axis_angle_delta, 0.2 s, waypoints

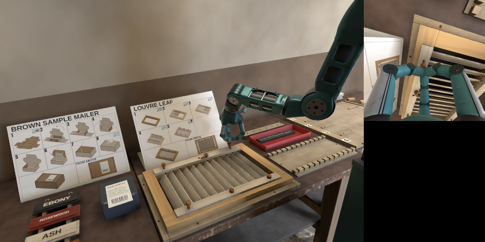R 396 228 893, 0 0 -100, -100 6 1, 0, tips 0 -9 136, 6 4 136, -7 4 137. Base. Camera -435 578 1369, 91 -15 -38, -19 -98 -8

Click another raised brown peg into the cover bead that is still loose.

position: 0.0 0.1 -0.5; thumb: 0.0 0.2 -0.1; index: -0.2 -0.1 -0.2; middle: 0.2 -0.1 -0.2
